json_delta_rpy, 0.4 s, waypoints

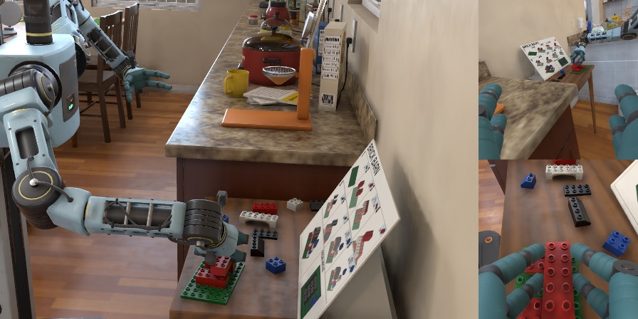R 495 -381 68, 23 73 -65, 95 -30 0, 25, tips 18 -21 131, 19 20 131, -19 22 131, -19 -22 131. L 283 339 242, 42 -91 -7, -89 -40 -21, 112, tips 19 66 131, 19 -66 131, -19 -66 131, -19 66 131. Base. Camera 432 -1496 682, 7 94 -35, 100 -7 3

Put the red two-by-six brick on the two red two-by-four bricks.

{"right": {"position": {"x": -0.5, "y": 0.3, "z": -2.9}, "rotation": {"roll": 0.0, "pitch": 0.1, "yaw": -1.1}, "thumb": {"thumb_x": 0.0, "thumb_y": -0.2, "thumb_z": 0.1}, "index": {"index_x": 0.0, "index_y": 0.9, "index_z": -0.6}, "middle": {"middle_x": 0.0, "middle_y": -8.5, "middle_z": -2.7}, "ring": {"ring_x": 0.0, "ring_y": 9.2, "ring_z": -2.1}}, "left": {"position": {"x": -0.1, "y": 0.0, "z": 0.0}}, "base": {"forward": 0.0, "left": 0.1, "turn_left": 0.0}}
